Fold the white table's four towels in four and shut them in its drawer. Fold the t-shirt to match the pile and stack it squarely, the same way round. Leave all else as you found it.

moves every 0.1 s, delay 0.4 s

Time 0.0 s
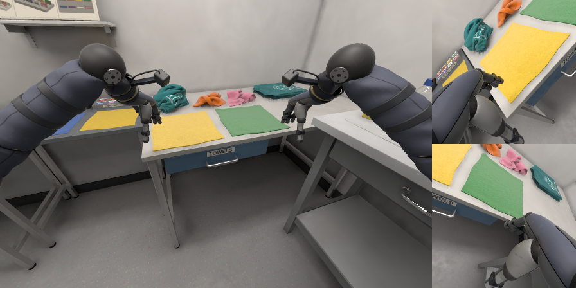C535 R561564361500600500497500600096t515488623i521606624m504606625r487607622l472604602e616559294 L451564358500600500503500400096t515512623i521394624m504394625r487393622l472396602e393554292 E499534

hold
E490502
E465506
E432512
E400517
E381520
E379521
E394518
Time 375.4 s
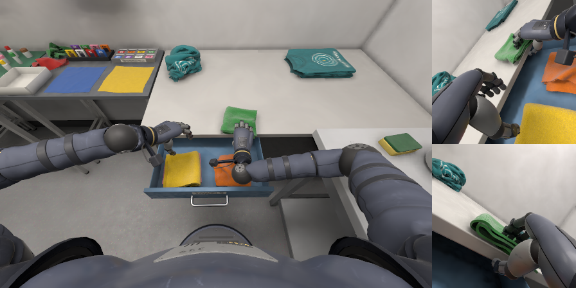C557 R525640355506568573506426568039t515522624i521575625m504576625r488573622l472574609e595595297 L470624329514598516436521426067t515495625i521412625m504412625r487411622l473413610e375573269 E500556

Rt500503500m500499500r500497499l500499500
Rt500508498i500495499m500498499r500497500l500499500
Rt500498500i500498500m500498500r500501500l500502500
hold
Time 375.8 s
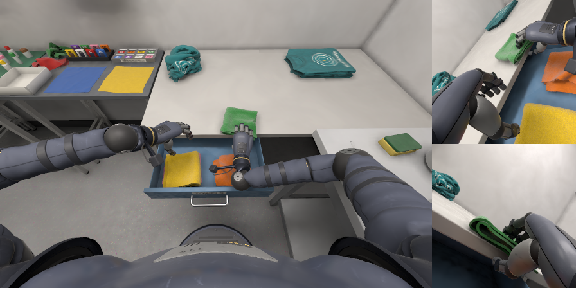C557 R525641354507556582504417556036t515524624i521574625m504574625r488571622l472572609e593598296 L470624329514598516436521426067t515495625i521412625m504412625r487411622l473413610e375573269 E500556

hold
Rm500498500
Rt500495500i500503500m500502500r500505500l500504500
R500499501502500500500t500494500i500504500m500504500r500506500l500505500
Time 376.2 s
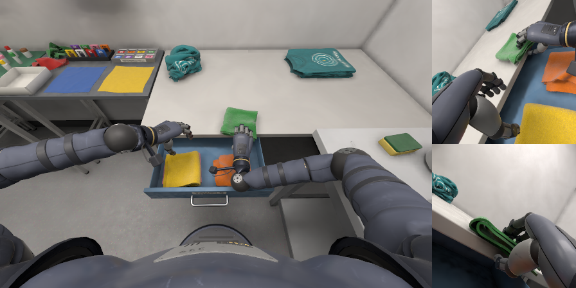C557 R525640354507555583505416555030t515527623i521572625m504572625r487571622l472572609e592598297 L470624329514598516436521426067t515495625i521412625m504412625r487411622l473413610e375573269 E500556

R501497502t500496500l500504500
R501496505497500500500t500494500i500508499m500508499r500506500l500506500
R501496507490500501500t500497500i500504499m500504499r500502500l500503500
R501497507486500501500t500494500i500505500m500505500r500504500l500505500
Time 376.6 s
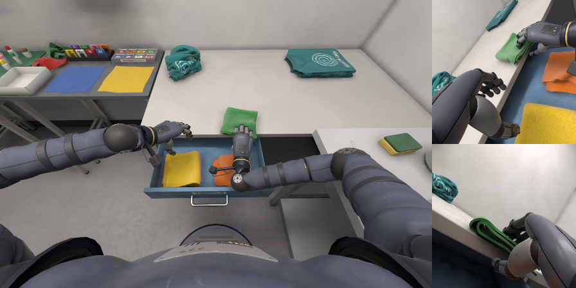C557 R525640354507555583505416554038t515521624i521574626m504573626r487575621l472576609e592598297 L470624329514598516436521426067t515495625i521412625m504412625r487411622l473413610e375573269 E500556

R501498507484500501500t500498500i500501500m500501500r500501500l500502500
R500499505485500502500e507487504
R500501503488500502500t500502500r500497500l500497500
R500501501492500501500t500506500i500498500m500499500r500494500l500494500
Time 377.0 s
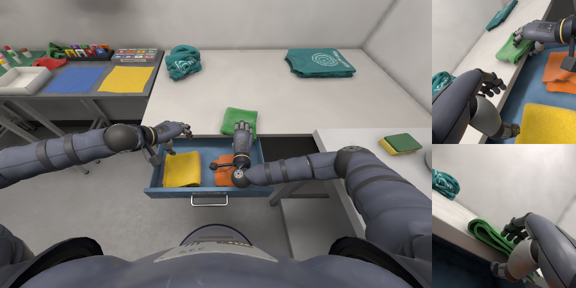C557 R525639356506562579505421561050t515515624i521580625m504580625r487580621l472582609e593597297 L470624329514598516436521426067t515495625i521412625m504412625r487411622l473413610e375573269 E500556

R500501500496500500500t500503500i500497500m500497500r500497500l500498500
R501502498501500500500t500503500i500498500m500499500r500496500l500497500
R500502496506500499500t500506499i500495500m500498500r500497500l501497500
R500502495508500499500t500502500m500496500l501498500
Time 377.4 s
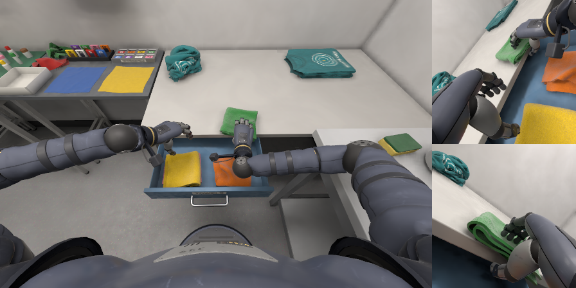C557 R525640357505577564507436577051t515515624i521581625m504581625r487579622l472581609e597592299 L470624329514598516436521426067t515495625i521412625m504412625r487411622l473413610e375573269 E500556

R499502495509500499500t500502500i500495500r500497500l500497500
R499502495510500499500i500495500m500496500r500497500
R499503494511500499500t500503500m500496500r500496500l500497500
R500503494512500499500i500495500m500496500e493508499
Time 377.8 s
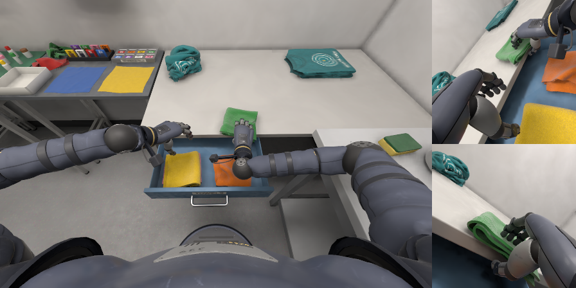C557 R525640356505574567506432573044t515520624i521579625m504579625r487576622l472577609e596593298 L470624329514598516436521426067t515495625i521412625m504412625r487411622l473413610e375573269 E500556

R500502495512500499500t500499500i500499500m500499500r500497500l500498500
R499502497t500503500i500497500m500499500r500496500l500497500
R499502498503500500500t501509498i500495499m500498499l500497500
R500500499t501515497i500492498m500496499
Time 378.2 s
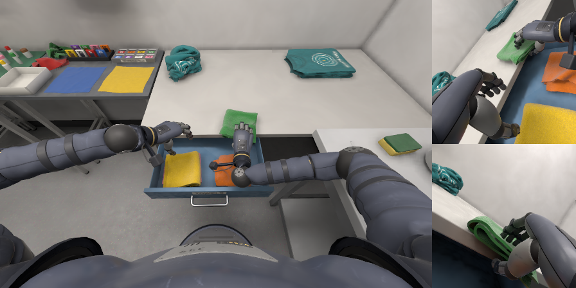C557 R525641354506562578505422562039t515521624i521575625m504575625r487573622l472575609e594596297 L470624329514598516436521426067t515495625i521412625m504412625r487411622l473413610e375573269 E500556

Ri500492498m500496499r500497500l500498500
Ri500493499m500496500r500497500l500498500
Rt500502500i500495500r500496500l500497500
R500501500t500498501i500497500l500497500
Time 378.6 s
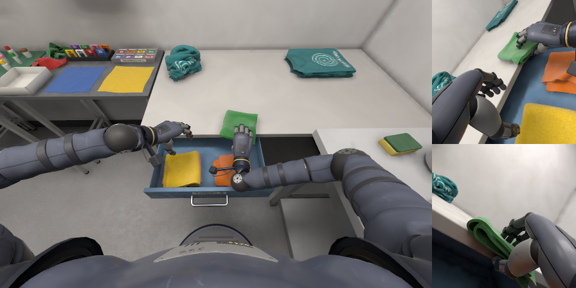C557 R525641354507555583505416555031t516527623i521572625m504574625r487571622l472572609e592598296 L470624329514598516436521426067t515495625i521412625m504412625r487411622l473413610e375573269 E500556

Rt499496502i500498500r500496499
Rt499495502l500498500
Rt500496501r500496499l500498500
Rt500497501
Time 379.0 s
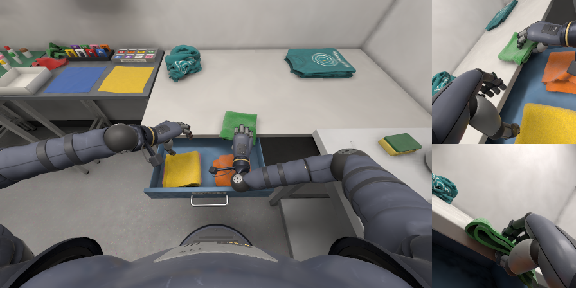C557 R525640354507554584505416554020t516534622i521568625m504570625r487568622l472568609e592599296 L470624329514598516436521426067t515495625i521412625m504412625r487411622l473413610e375573269 E500556

Rt500497500i500499500
R500501500499500500500m500499500
R500498501497500500500t500498500r500499500l500501500
R500495503496500500500t500497501i500500501m500498501r500502500l500505500
R501494503495500501500r501503500
R501494502494500501500t500500501i500498500m500497500r501501500l500502500
R500494501493500501500t500505499i500496499m500499499r500495500l500495500
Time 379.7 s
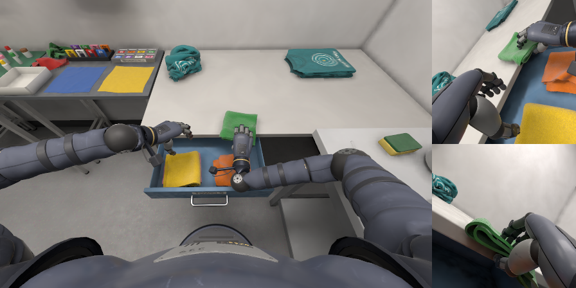C557 R525640354507555583505416554026t515529624i521569625m504570625r487566622l472566609e592598296 L470624329514598516436521426067t515495625i521412625m504412625r487411622l473413610e375573269 E500556

R500494501493500501500t501512497i500493498m500497499r500494500l500494500
R500495501493500500500t501515496i500492498m500497499r500495500
R500495500493500500500
R500495500493500501500l500499500e504491504
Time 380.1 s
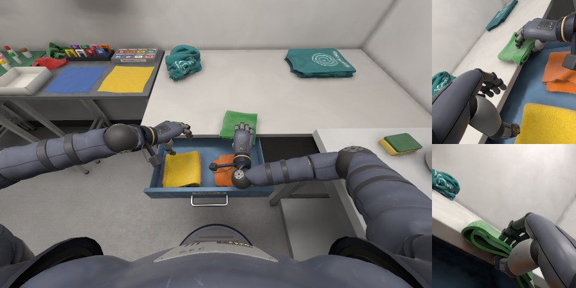C557 R525638354506561579505421561027t515526625i521568626m504568626r488568622l472570609e594596297 L470624329514598516436521426067t515495625i521412625m504412625r487411622l473413610e375573269 E500556

R500495500493500501500t501505499i499496499m500498500r500498500l500498500
R500496500493500501500i499495499m500497500
R500497500494500501500t501505499
R500497500495500500500t501506498i500494498m500497499r500498500l501498500
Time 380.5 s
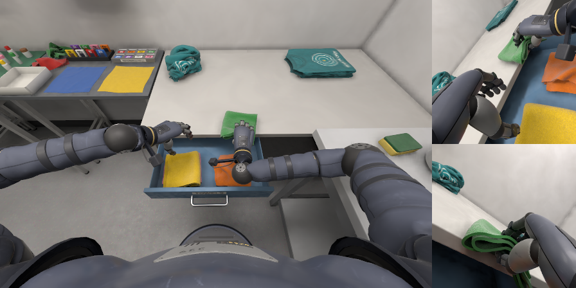C557 R525636354506569572506428569011t516538622i521562624m504565624r488563622l472564610e596593297 L470624329514598516436521426067t515495625i521412625m504412625r487411622l473413610e375573269 E500556

R500497499495500500500t501507498r500498500
Ri500494499m500497499
Ri500494499
hold
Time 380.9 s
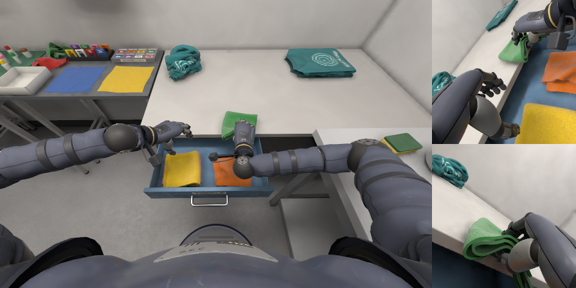C557 R525635354505576565507435576010t516538622i521562625m504564625r488561622l472563610e598590299 L470624329514598516436521426067t515495625i521412625m504412625r487411622l473413610e375573269 E500556

Ri500493498r500498499l500499500
hold
R500498500t501508497m500497499
R500493501498500501500r500499500
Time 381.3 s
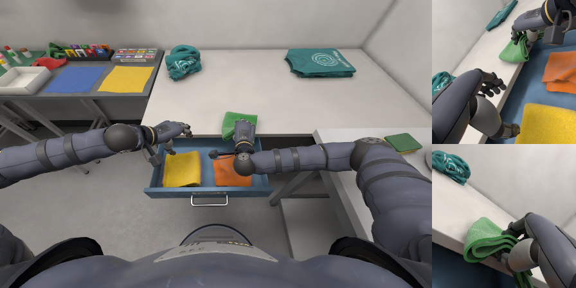C557 R525634354505579561507439579009t516538622i521561625m504563625r488559622l473561609e599589299 L470624329514598516436521426067t515495625i521412625m504412625r487411622l473413610e375573269 E500556

R500486502495500501500
R501479502492500500500e505484505
R501475502490500501500t500508498e506480506
R500475502489500501500e505480506
R499477501489500501500e504482506
R500477501489500501500i499493498r500499500l500499500
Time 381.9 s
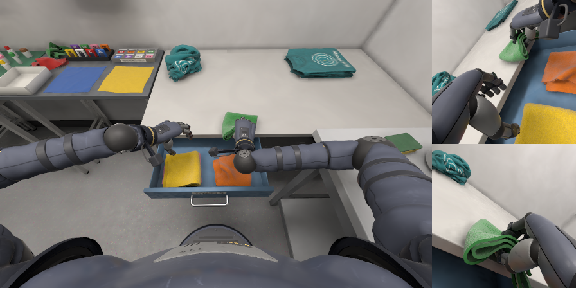C557 R525631354504581558507442581009t516538622i521561625m504562624r488558622l473560609e599588299 L470624329514598516436521426067t515495625i521412625m504412625r487411622l473413610e375573269 E500556

R500478501489500501500t501509497m501497499
R499479501489500501500
R498481500490500501500
R498484500490500501500
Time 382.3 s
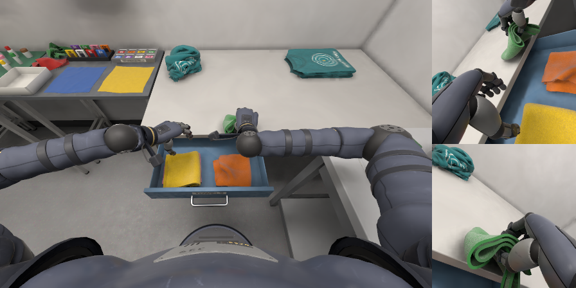C557 R525621354503589545508455589009t516538623i521561625m504562624r488558622l473560609e601580302 L470624329514598516436521426067t515495625i521412625m504412625r487411622l473413610e375573269 E500556

R499488500489499501500
R499491498489498501500
R498493495490498501500i500493498e499490503
R498494492490498500500
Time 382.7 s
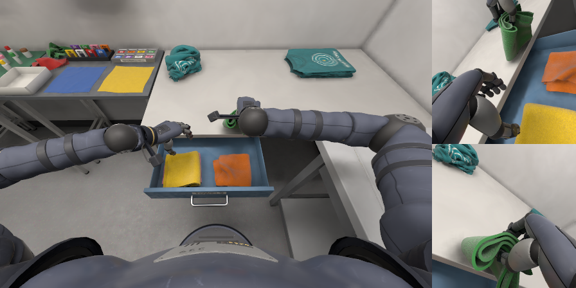C557 R524612354502596530508470595008t516538623i521561625m504561624r488557622l473559609e602573304 L470624329514598516436521426067t515495625i521412625m504412625r487411622l473413610e375573269 E500556

R497495490490497500500
R497497489490497501500r500499500l500499500
R497499488490497501500
R497508489491497500500
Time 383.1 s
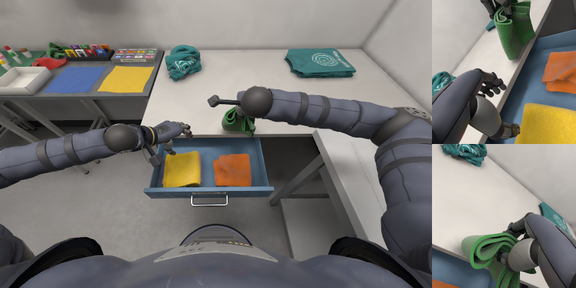C557 R523608352500599514506486599008t516538623i521561625m504561624r488557622l473559609e601569305 L470624329514598516436521426067t515495625i521412625m504412625r487411622l473413610e375573269 E500556

R496517489492497500500
R497520491494497500500
R498517494497498500500
R499510497
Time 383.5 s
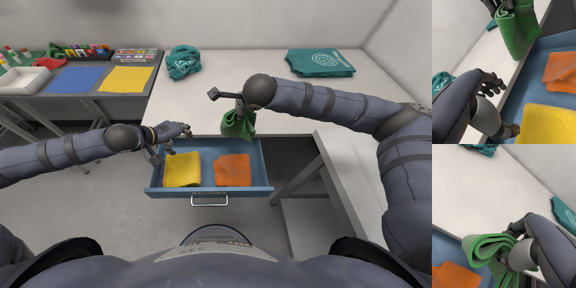C557 R522607346500600497501503600008t516537623i521560625m504561624r488557622l473558609e601568306 L470624329514598516436521426067t515495625i521412625m504412625r487411622l473413610e375573269 E500556

R500503499499500500500
R500500500
hold
hold
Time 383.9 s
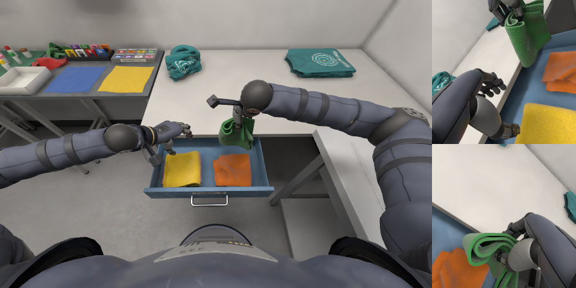C557 R521615343500599490498510599008t516537623i521560625m505561624r488557622l473558609e601571305 L470624329514598516436521426067t515495625i521412625m504412625r487411622l473413610e375573269 E500556

hold
hold
hold
hold
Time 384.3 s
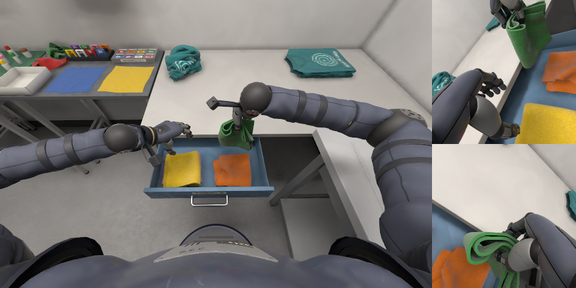C557 R521616343500599489498511599008t516537623i521560625m505561624r488557622l473558609e601571305 L470624329514598516436521426067t515495625i521412625m504412625r487411622l473413610e375573269 E500556

hold
hold
hold
hold
